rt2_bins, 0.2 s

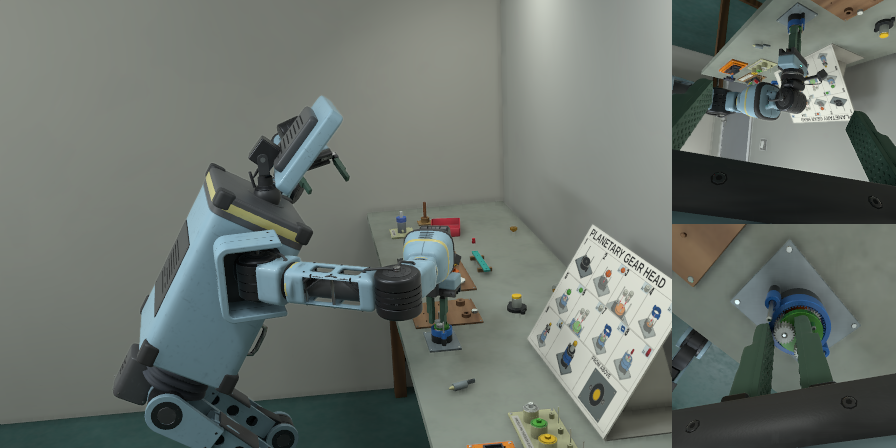R 507 -201 858, 0 2 -100, 76 -65 -1, 19. L 325 152 1153, 29 -73 -62, 95 29 11, 110. Base. Camera -54 -1865 1645, 18 94 -29, 97 -21 -8

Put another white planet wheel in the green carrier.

0 128 128 128 128 128 128 211 128 128 128 128 128 128 0 128 128 128
